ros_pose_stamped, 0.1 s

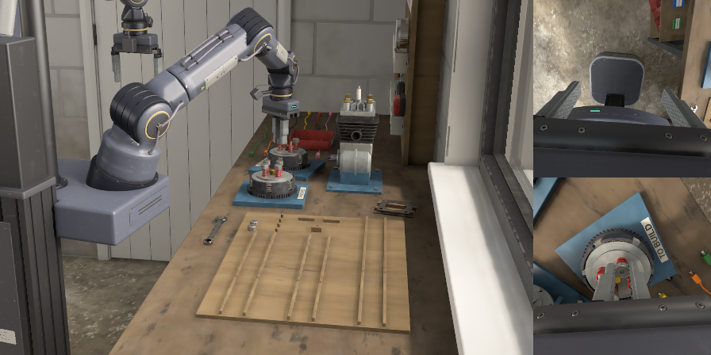R 598 -354 97, 0 0 -100, 50 87 0, 18. L 377 -20 291, 0 0 -100, 0 -100 0, 110. Base. Camera -1390 -1011 668, 90 31 -31, 33 -94 0
right_pose: {position: {x: 0.5982, y: -0.3537, z: 0.0973}, orientation: {x: -0.256, y: -0.967, z: 0.000, w: 0.001}}
right_gripper: {position: 0.0178}
left_pose: {position: {x: 0.3773, y: -0.0201, z: 0.2911}, orientation: {x: -1.000, y: 0.000, z: 0.001, w: 0.001}}
left_gripper: {position: 0.1100}
base: {forward: 0.0000, left: 0.0000, turn_left: 0.000}

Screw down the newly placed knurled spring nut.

right_pose: {position: {x: 0.5980, y: -0.3538, z: 0.0971}, orientation: {x: -0.398, y: -0.917, z: 0.003, w: -0.001}}
right_gripper: {position: 0.0000}
left_pose: {position: {x: 0.3772, y: -0.0201, z: 0.2911}, orientation: {x: -1.000, y: 0.000, z: 0.000, w: 0.000}}
base: {forward: -0.0001, left: -0.0001, turn_left: 0.000}
